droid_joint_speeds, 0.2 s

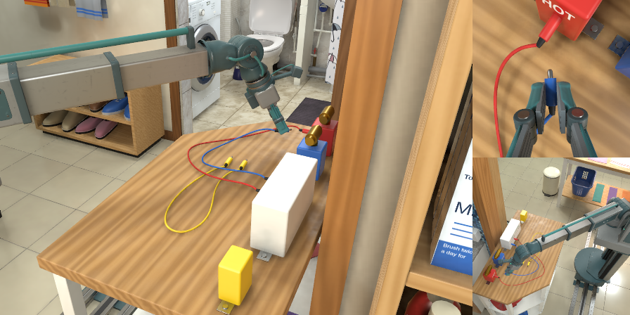R joints -50 93 162 176 -7 -66 16, 645 672 67, 37 26 -89, 58 -81 0, 11. Torso joints 603. Base. Camera 946 -308 575, -34 79 -51, 91 41 2

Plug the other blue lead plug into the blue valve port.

[0.00, 0.03, -0.020, -0.021, -0.29, -0.17, 0.71, 1.00, 0.000, 0.000, 0.000, 0.00]
